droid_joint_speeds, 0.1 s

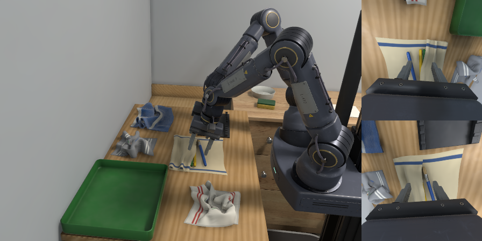R joints -21 37 7 105 -45 43 -31, 473 -49 64, 25 0 -97, -97 1 -25, 58. L joints -26 34 -4 108 -38 38 -40, 469 74 64, 25 0 -97, 97 -1 25, 52. Torso joints 485. Base. Camera 418 1105 706, 10 -88 -46, -99 -13 2

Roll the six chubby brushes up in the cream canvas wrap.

[0.03, 0.06, 0.00, -0.10, 0.01, 0.01, -0.06, 0.11, -0.06, 0.02, -0.07, 0.05, -0.10, -0.12, 0.10, 0.16, 0.000, 0.000, 0.000, 0.00]
